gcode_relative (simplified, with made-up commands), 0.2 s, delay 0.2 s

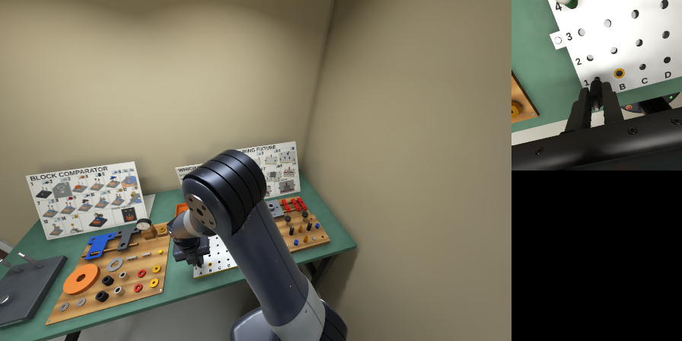R 367 266 43, 0 0 -100, 0 -100 0, 17. Base. Camera 24 133 706, 76 -20 -61, -25 -97 0

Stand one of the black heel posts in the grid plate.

G91 G1 X0.0 Y0.0 Z-4.7 A0.0 B0.0 C0.0 S0.3
